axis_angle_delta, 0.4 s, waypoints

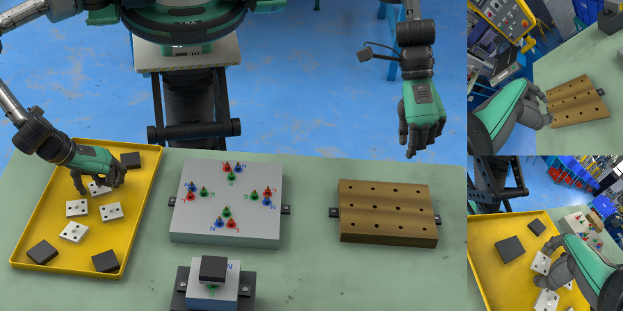R 458 -236 19, 0 0 -100, -27 96 0, 55, tips 15 12 124, 24 81 125, 6 81 125, -10 40 66, -21 39 60. L 586 392 165, -1 1 -100, -100 2 1, 13, tips 15 -27 124, 15 -67 126, 7 -44 74, -10 -40 66, -21 -39 60. Base. Camera 1456 -86 997, -73 11 -68, 15 99 0

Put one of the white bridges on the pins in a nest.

right position: 0.0 0.0 0.0; rotation: -0.90 0.40 -0.18 0.2; gripper: 4.7; thumb: 0.0 0.5 0.0; index: 0.0 -0.4 0.0; middle: 0.0 -0.4 0.0; ring: 0.0 0.0 0.1; little: 0.0 0.0 -0.1
left position: 0.1 0.0 0.0; gripper: 1.3; thumb: 0.0 0.0 0.0; index: 0.0 0.0 0.0; middle: 0.0 0.0 -0.1; ring: 0.0 0.0 0.0; little: 0.0 0.0 0.0
base: 0.0 0.0 0.0
